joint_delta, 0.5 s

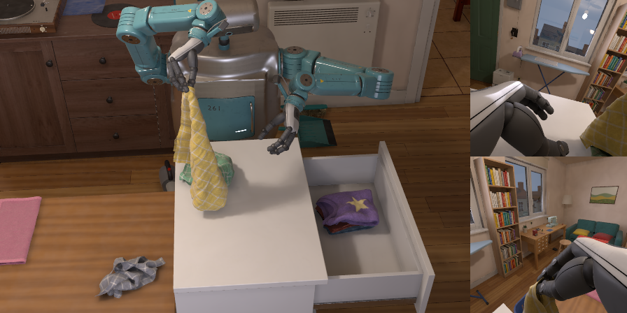R joints 159 11 -103 75 84 -105 133, 546 -110 625, 67 11 -73, 29 -95 13, 0, tips 15 39 125, 21 50 125, 4 48 125. L joints 103 61 -73 138 52 -63 129, 497 112 386, 32 -78 -55, -93 -38 0, 49, tips 15 -15 124, 21 -79 125, 4 -79 126. Torso joints 241. Base. Camera 1986 -29 1600, -76 2 -65, 5 100 -2

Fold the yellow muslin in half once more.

R448434503408470556466500t501508497i499493498m500498500 L532451479526453361610501t500500500i500500500m500500500
